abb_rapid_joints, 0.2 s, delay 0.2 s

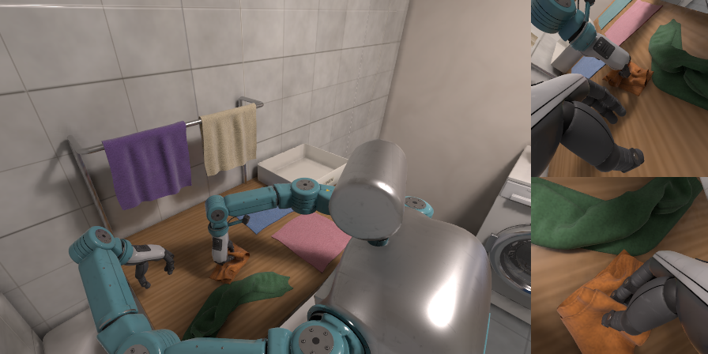R joints 104 -13 -93 44 94 -86 -54, 563 48 45, 20 -53 -83, -30 77 -56, 4, tips 15 32 125, 22 51 126, 4 52 126. L joints 90 40 -48 61 100 -100 -68, 597 286 132, 0 -1 -100, 1 100 -1, 50, tips 15 -14 124, 21 -79 126, 4 -79 125. Torso joints 184. Base. Camera 30 456 762, 57 -64 -51, -75 -66 -1
T_ROB_R: MoveAbsJ [103.6,-13.4,-93.4,43.6,94.4,-86.0,-54.1], vmax, fine, tool0;
T_ROB_R: g_MoveTo 4.0;
T_ROB_R: Set_thumb [14.6,32.1,125.5];
T_ROB_R: Set_index [21.7,50.7,125.8];
T_ROB_R: Set_middle [3.6,51.6,125.7];
T_ROB_L: MoveAbsJ [89.5,40.1,-48.2,60.7,100.3,-100.4,-68.4], vmax, fine, tool0;
T_ROB_L: g_MoveTo 50.0;
T_ROB_L: Set_thumb [14.9,-14.2,124.3];
T_ROB_L: Set_index [21.4,-79.3,125.5];
T_ROB_L: Set_middle [3.7,-79.0,125.3];
Set_torso [184.3];
Set_base [0.0,0.0,0.0];

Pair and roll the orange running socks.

T_ROB_R: MoveAbsJ [103.3,-12.9,-92.9,44.5,94.6,-85.3,-54.1], vmax, fine, tool0;
T_ROB_R: g_MoveTo 0.0;
T_ROB_R: Set_thumb [15.4,45.7,121.5];
T_ROB_R: Set_index [20.6,43.9,123.4];
T_ROB_R: Set_middle [3.8,48.0,123.9];
T_ROB_L: g_MoveTo 50.4;
T_ROB_L: Set_thumb [14.8,-13.9,124.3];
T_ROB_L: Set_index [21.3,-80.1,124.9];
